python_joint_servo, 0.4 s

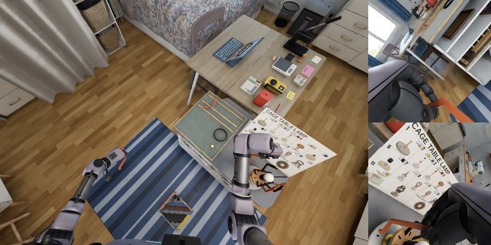R joints -1 0 108 -40 -103 36, 345 -382 303, -42 -16 -90, 54 -83 -11, 0, tips 15 39 123, 21 53 125, 5 53 124, -12 43 56, -28 40 51. L joints -20 31 81 84 -31 -89, 314 416 67, 25 9 -96, -72 68 -13, 0, tips 15 -36 124, 21 -56 125, 5 -45 63, -12 -43 56, -28 -41 50. Torso joints 639. Base. Head 5 69. Camera 216 5 1006, 36 3 -93, 9 -100 0
right.servo_j([-0.014, 0.005, 1.877, -0.691, -1.804, 0.630])
right.gripper.move(0.000)
right.move_thumb(0.015, 0.039, 0.123)
right.move_index(0.021, 0.053, 0.125)
right.move_middle(0.005, 0.053, 0.124)
right.move_ring(-0.012, 0.043, 0.056)
right.move_little(-0.028, 0.040, 0.051)
left.servo_j([-0.350, 0.547, 1.408, 1.458, -0.545, -1.555])
left.gripper.move(0.000)
left.move_thumb(0.015, -0.036, 0.124)
left.move_index(0.021, -0.056, 0.125)
left.move_middle(0.005, -0.045, 0.063)
left.move_ring(-0.012, -0.043, 0.056)
left.move_little(-0.028, -0.041, 0.050)
torso.move(0.639)
base.move(0.000, 0.000, 0.000)
head.move(0.089, 1.199)

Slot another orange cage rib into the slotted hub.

right.servo_j([0.009, 0.022, 1.766, -0.807, -1.807, 0.748])
right.move_thumb(0.019, 0.062, 0.113)
right.move_index(0.020, 0.037, 0.118)
right.move_middle(0.005, 0.043, 0.119)
right.move_little(-0.028, 0.041, 0.051)
left.move_thumb(0.018, -0.047, 0.120)
left.move_index(0.020, -0.045, 0.120)
